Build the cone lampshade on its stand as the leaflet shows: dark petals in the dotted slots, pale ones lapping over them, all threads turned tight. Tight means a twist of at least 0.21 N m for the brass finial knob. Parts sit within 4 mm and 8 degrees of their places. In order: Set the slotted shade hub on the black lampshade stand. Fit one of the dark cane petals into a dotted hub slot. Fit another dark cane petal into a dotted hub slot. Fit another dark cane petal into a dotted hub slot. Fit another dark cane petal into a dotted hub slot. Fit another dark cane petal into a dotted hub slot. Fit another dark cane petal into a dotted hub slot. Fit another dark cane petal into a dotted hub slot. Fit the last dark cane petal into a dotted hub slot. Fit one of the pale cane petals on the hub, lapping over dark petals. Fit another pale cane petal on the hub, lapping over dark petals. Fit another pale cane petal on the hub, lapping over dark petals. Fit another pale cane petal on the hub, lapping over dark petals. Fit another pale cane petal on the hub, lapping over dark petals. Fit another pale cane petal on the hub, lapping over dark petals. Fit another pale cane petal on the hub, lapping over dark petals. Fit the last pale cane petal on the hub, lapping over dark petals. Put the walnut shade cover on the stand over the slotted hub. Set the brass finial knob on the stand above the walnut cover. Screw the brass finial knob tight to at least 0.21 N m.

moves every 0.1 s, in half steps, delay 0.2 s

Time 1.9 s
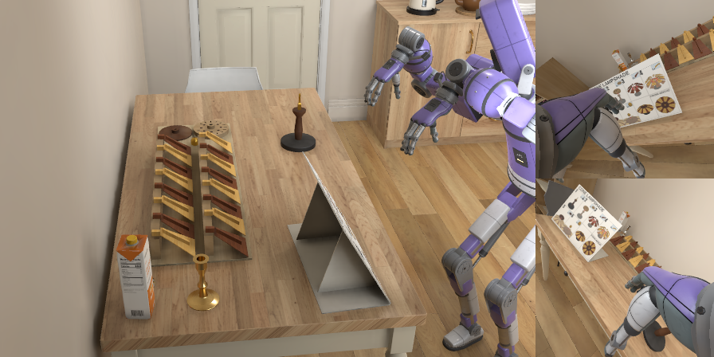C530 R603716761500600500414500449096t515488623i521606624m504606625r487607622e653722816 L610705655500600500586500551096t515512623i521394624m504394625r487393622e676670607

hold
R500494500e491502495 L500494500e488520500
R500480500e478502487 L500480502e470546500
R500468500e473494484 L500468500e461556508
R500468500e476490485 L500468498e464554515
R500480500e478496487 L500482498e472546516
Re482504488 Le483526510
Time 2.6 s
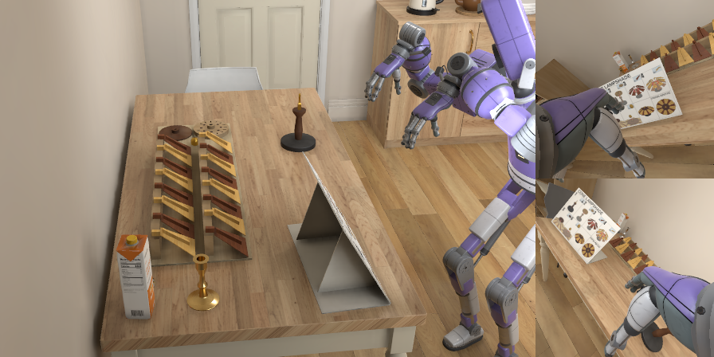C530 R603710761500600500414500449096t515488623i521606624m504606625r487607622e648720812 L611699655500600500586500551096t515512623i521394624m504394625r487393622e669680608

hold
hold
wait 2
Ri501500500r500495501
Rm501500500r500472499
Ri502500500m502500500r501441477
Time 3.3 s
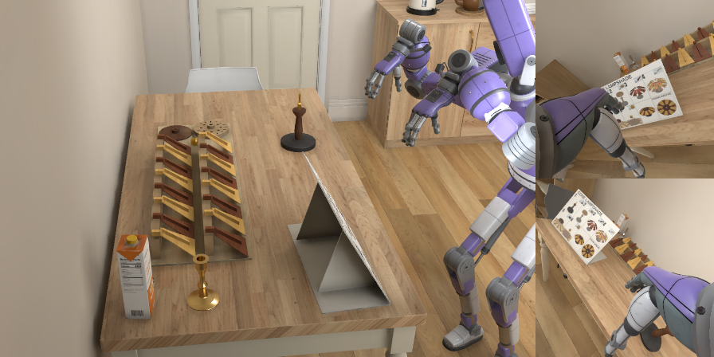C530 R603709761500600500414500449096t515488623i521606624m504606625r487607622e645721811 L611698655500600500586500551096t515512623i521394624m504394625r487393622e667684609

Rr502443452
Rr504470449
hold
Rr500499492
Rr500500497
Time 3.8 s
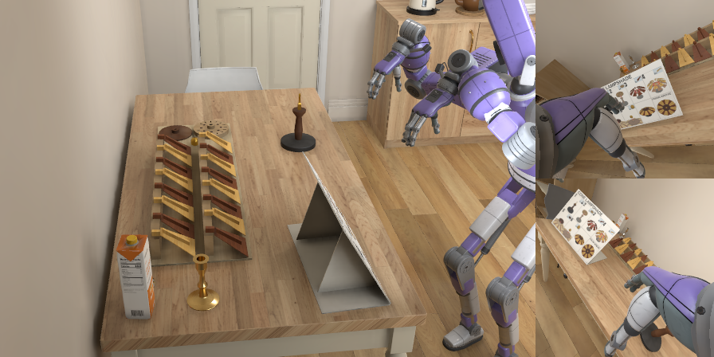C530 R603709761500600500414500449096t515488623i523605624m506606625r490540572e645721811 L610698655500600500586500551096t515512623i521394624m504394625r487393622e667684609

hold
Li499500500m500513500r500505501
Li497500500m500539491r500528499
Li495500500m501555468r501560477
Lm502544454r502557452
Li497500500m502520462r506530449
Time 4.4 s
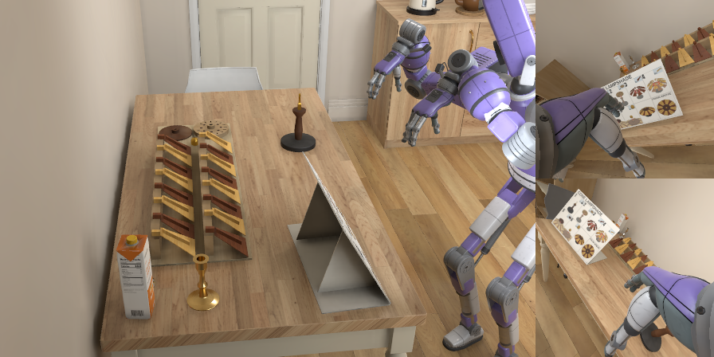C530 R603709761500600500414500449096t515488623i523606624m506606625r490540566e645721811 L611698655500600500586500551088t515512623i519394624m504424620r486415622e667684609

Lm501505481r502506474
Lr500501492
Lr500500496
R494486501498500502500t500504501i500493501m500496500 L490492497501498504500t500496501i500508501e504488497
R482452504493500509500t500510501i500487501m500490500e498462512 L466470489504494514500t500490501i500514501e515460494
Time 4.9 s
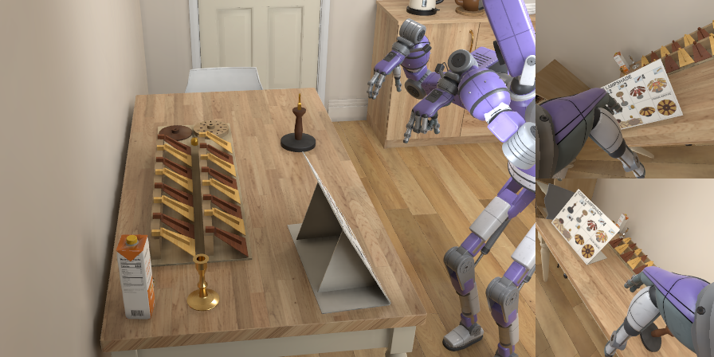C530 R603709761500600500414500449096t515488623i523606624m506606625r490540566e645721811 L611698655500600500586500551072t515512623i515395624m506456575r490461569e667684609

R471418506488500516500t500511501i500486500m500488500e494444517 L440448478508490525500t500488501i500515496e527438490
R461396509480500527500t500513500i501489500m500488500e485454508 L423440466509488537500t500489499i500513489e525446488
R456386514475500536500t500512500i501488500m500488500e482470499 L411438456508488543500t500490494i501513483e517474494
R456388520474500542500t500512500i500488500m500488500e483486496 L412440446504488546500t500488487i501511488
R460388530472500544500t500511500i500495500m501488500e490490497 L419438441500490546500t500489484i501510494
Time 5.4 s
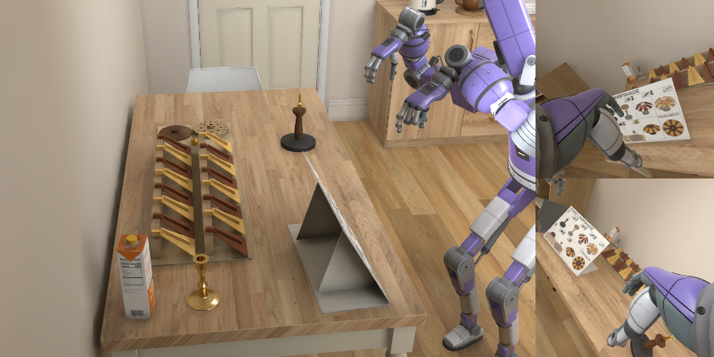C530 R596690762485598488416481450071t515503624i524588625m506591625r490540566e642710813 L596687649479598504580515558046t515497624i515417617m506457575r490460566e671673608

R465386539472502548500t500504500i500496500m501495500 L424434434496490547500t500490488i501509499e499518494
R472392548474504548500t500503500i500498500m500496500 L432432429494492547500t501488495i501505500e501520492
R476394558474508548500t500501500 L437430424490494546500t502490498i501505500e509510489
R481396567474510548500t500511499i499494500m500493499r500500498 L446426419484494547500t501492500i500501500
R490404574476512548500t500502500i500499500m500499500r500500501 L457426421480496545500t500499499i501506498m500500498r500500499
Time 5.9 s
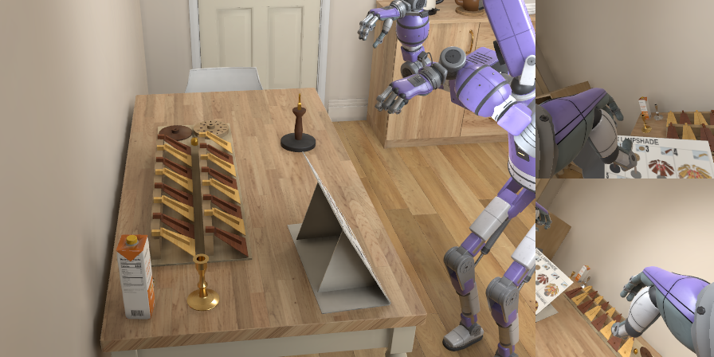C530 R585659771447578466433437461049t515514624i524578625m506579625r490540566e640708812 L574669631441581500562546563020t516478607i517431608m506457575r490460566e672675606

R495410581476514548500i500501500m500501500r500500501 L462426418476498544500t499503500i500503500m500500499r499500500
R500418589478516545500 L470422415470500543500t500499500m500500501
R505422596478520545500 L477422410459502540500t501497500m500500501e518508483
R510430602478522543500 L487424407446506536500t501496500e520508481
R515440607479522541500 L497438409435510527500t500496498i501505498m500500499r501500499e525508478
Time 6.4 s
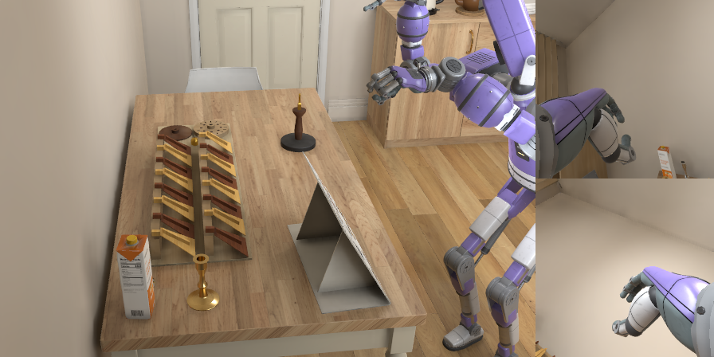C530 R582633792417540462463408484045t515517624i524577625m506577625r490540566e639709811 L562647609415551484537578550014t517474607i518435608m506457574r490460566e675677603

R517448611479524539500 L504468413429512514500t500499500i500501500m500499500r501500500e529506476
R519458610479526535500 L509500418427514498500t500499500i500499500e533498477
R524468616478530533500 L515536417429514482500t500500501m500500501
R526482617480532531500 L521566418437512468500
R526490617480532529500 L529576421450508462500
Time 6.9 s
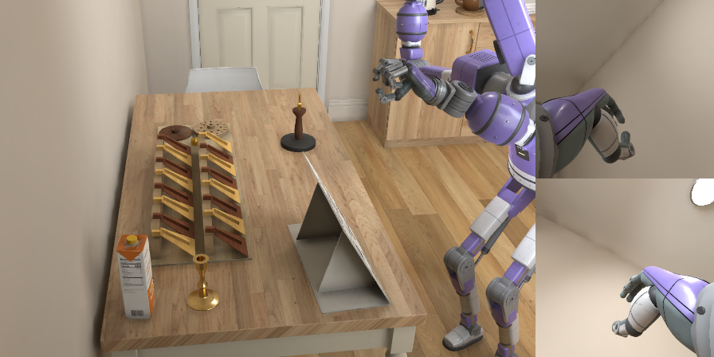C530 R585617819403504476494400506045t515517624i524577625m506577625r490540566e638710811 L562636587408526472528596497010t517471606i518437607m506456574r490460566e681677598

R527500621478532527500 L535586420460504459500
R528510617477534525500 L538586424470502458500e522476497
R528520615475536522500 L542586427478498457500
R526532612474534518500 L547586431482496458500
R526542612474536516500 L553582432484496460500
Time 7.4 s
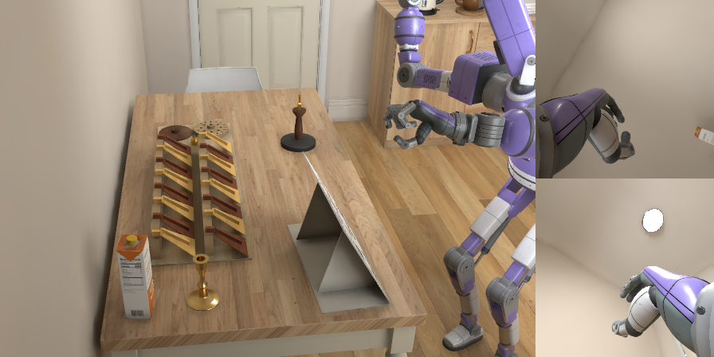C530 R594615856404474511527407524045t515517624i524577625m506577625r490540566e637714809 L571661563419544462558567453010t517471607i518436607m506456575r490460566e691668595

R523552608474536514500 L557580433488494459500
R521560604473536512500 L562578435490492459500
R516570599471536508500 L564576439492492461500e511508492
R513578593468538504500 L570574440495490462500e514518486
R510584583468536500500 L573576441497490462500e512518488
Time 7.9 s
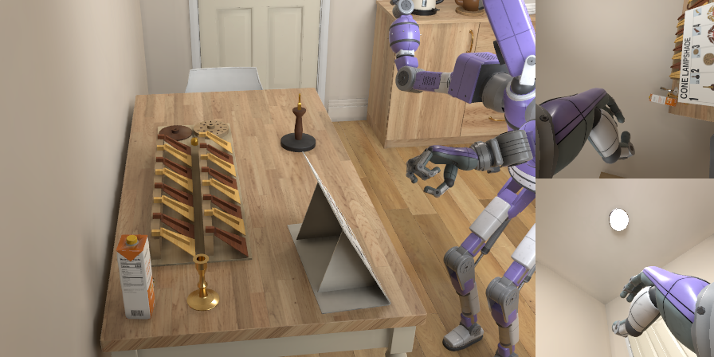C530 R600626884416469544547418532045t515517624i524577625m506577625r490540566e636717807 L585681546439563453578538450010t517471607i518436607m506456575r490460566e694667594

R505592578467536498500 L566570450498490468500e512514488
R500600571467534495500 L548558467499492476500e513512492
R492608562464534491500 L532544481500496484500
R487608548464534487500 L513520494
R479610535463532483500
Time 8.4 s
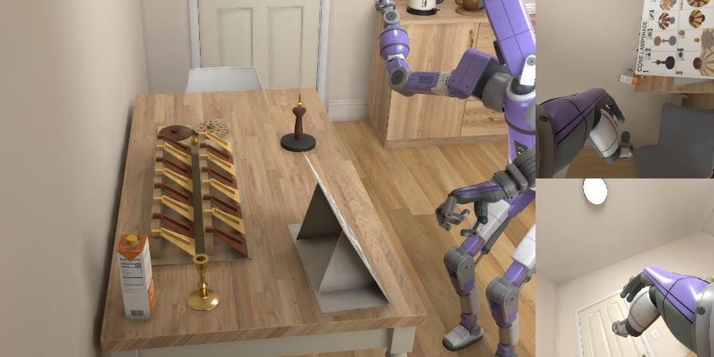C530 R603654909438490578559429538045t515517624i524577625m506577625r490540566e624714799 L605702532466577446590510457010t517471607i518436607m506457575r490460566e699672591

R471608520462532475500
R462602505461534467500
R453586484462536457500
R448560463465538448500
R450512444476538441500e480444471
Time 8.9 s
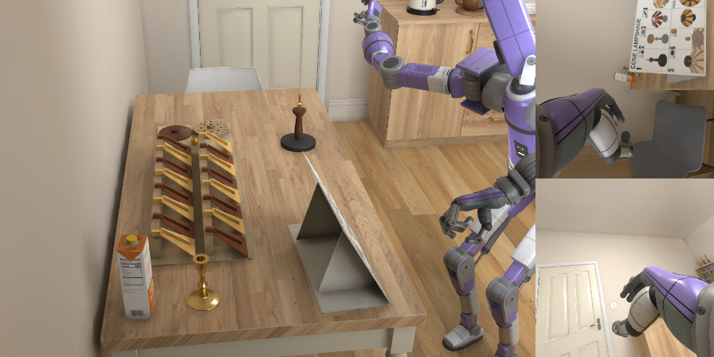C530 R598682916464526590557430543045t515517624i524577625m506577625r490540566e614701791 L606703532467578446590508457010t517471607i518436607m506457575r490460566e699672590

R463464435489538437500
R474428431500538441500
R484406431511534450500
R493398434519530459500
R497396438524528466500
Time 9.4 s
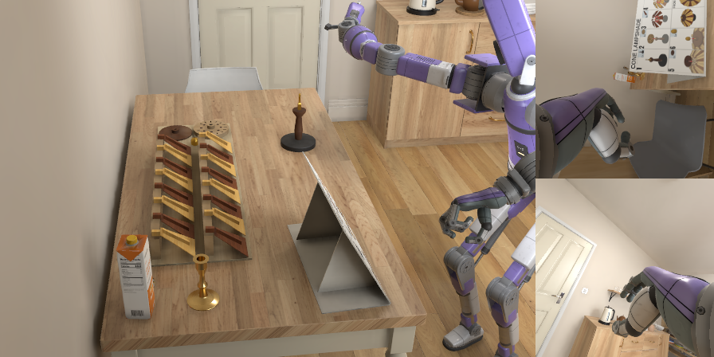C530 R588678900522543587528411537045t515517624i524577625m506577625r490540566e608687782 L606703531467578446590508457010t517471607i518436607m506457575r490460566e699672590

R497398436526526472500
R497400436529524474500
R494402430531524475500
R494402426531522479500
R493406422534522481500
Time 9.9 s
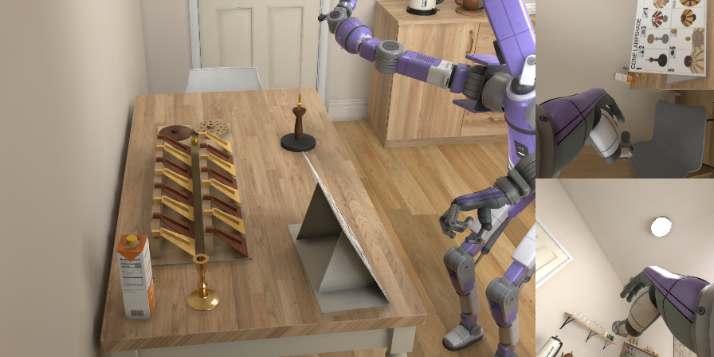C530 R588649882552513584507401511045t515517624i524577625m506577625r490540566e606684779 L606703532467578446590508457010t517471607i518436607m506457575r490460566e699672590

R493408418536522483500
R493414418534520483500
R490416415536520485500
R485424407538520485500 L500500498
R483432403539518487500
